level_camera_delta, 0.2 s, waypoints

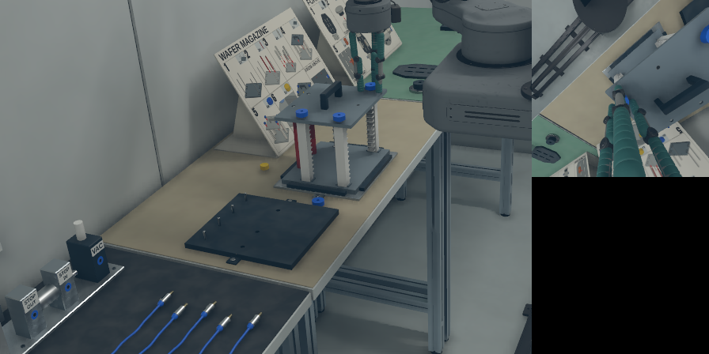R 180 662 1755, 0 100 0, -43 0 -90, 35. Base. Camera 841, -5 45 89, 99 10 0

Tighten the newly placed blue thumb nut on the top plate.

R499499501500486500500 B500500500
